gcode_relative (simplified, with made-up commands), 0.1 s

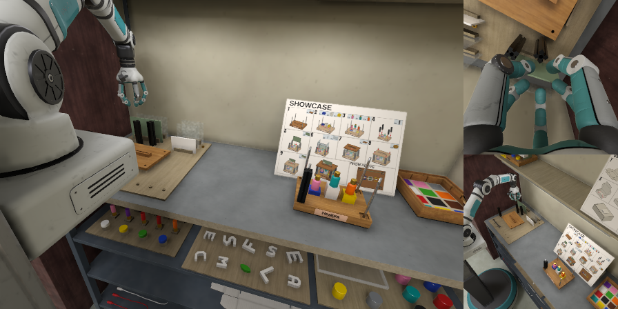R 699 304 221, 0 0 -100, 54 84 0, 37, tips 0 -26 147, 25 -8 146, 15 21 147, -16 21 147, -25 -8 147. Base. Camera -138 -354 486, 87 19 -46, 25 -97 6

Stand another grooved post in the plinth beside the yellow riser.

G91 G1 X-0.3 Y0.3 Z-13.6 A0.0 B0.0 C0.0 S42.0
M100 (thumb) 0.0 -1.5 0.0
M100 (index) 1.1 -0.5 -0.4
M100 (middle) 0.5 1.0 0.0
M100 (ring) -0.5 1.0 0.0
M100 (little) -1.0 -0.5 0.0
